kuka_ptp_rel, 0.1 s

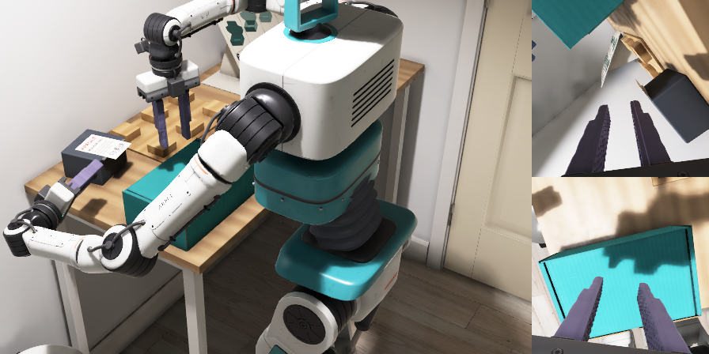R joints 94 6 -89 94 -85 92 -70, 386 40 184, -3 -2 -100, -38 -92 2, 46. L joints 31 34 -31 54 -42 79 -47, 531 161 109, 17 -99 1, 52 8 -85, 28. Torso joints 369. Base. Camera -589 1180 1106, 44 -69 -57, -84 -54 0

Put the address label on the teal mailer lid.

R: PTP_REL {A1 0.07, A2 0.26, A3 0.18, A4 0.81, A5 -0.17, A6 -0.08, A7 -1.73}
R: GRIP(41.7)
L: PTP_REL {A1 0.58, A2 -0.13, A3 -0.86, A4 -0.38, A5 0.14, A6 -0.61, A7 3.80}
